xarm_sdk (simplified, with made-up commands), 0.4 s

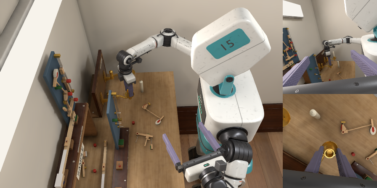R 488 -265 131, 0 0 -100, -46 89 0, 39. L 246 212 466, 36 -93 -7, -93 -36 -5, 128. Base. Camera 338 705 1275, 5 -64 -77, -100 -1 -6
right.set_servo_cartesian([487.9, -265.4, 131.2, 179.8, -0.1, -152.7])
right.set_gripper_position(257)
left.set_servo_cartesian([245.5, 211.8, 465.6, -146.1, -85.2, -102.9])
left.set_gripper_position(850)
base.move(0.0, 0.0, 0.0)

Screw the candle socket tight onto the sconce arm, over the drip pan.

right.set_servo_cartesian([487.8, -265.9, 131.3, 179.8, -0.1, -150.0])
right.set_gripper_position(1)
left.set_servo_cartesian([245.4, 211.8, 465.7, -145.8, -85.2, -103.1])
